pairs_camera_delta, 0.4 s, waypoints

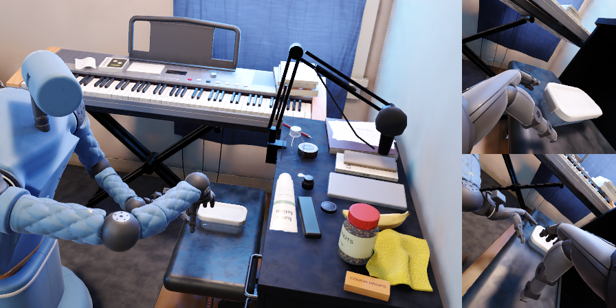R -108 200 1544, -6 86 51, 16 -49 86, 96, tips 17 -20 118, 30 113 119, 6 114 121, -19 114 117. L -130 213 1730, 86 50 13, -16 49 -85, 96, tips 17 13 122, 29 -106 123, 6 -107 125, -13 -40 67. Camera 1568, 6 -86 -51

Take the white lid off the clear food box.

R: position x=+0 y=+0 z=+0 thumb thumb_x=+0 thumb_y=+0 thumb_z=+0 index index_x=+0 index_y=+0 index_z=+0 middle middle_x=+0 middle_y=+0 middle_z=+0 ring ring_x=+0 ring_y=+0 ring_z=+0 | L: position x=+49 y=+17 z=+0 rotation rx=-0.1 ry=+0.0 rz=+0.1 thumb thumb_x=+0 thumb_y=+0 thumb_z=+0 ring ring_x=+0 ring_y=+0 ring_z=+0
